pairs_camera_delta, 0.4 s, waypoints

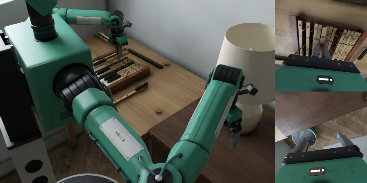R 259 130 1063, 5 79 61, 49 51 -71, 110. L -100 -201 1841, 3 80 60, 64 45 -63, 11. Base. Camera 1824, -5 -79 -61

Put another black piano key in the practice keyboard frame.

R: position x=-1 y=+0 z=+0 | L: position x=+0 y=+2 z=+2 rotation rx=+0.0 ry=+0.0 rz=-0.2 grip=-11 | base forward=+0 left=+0 turn_left=+0.0
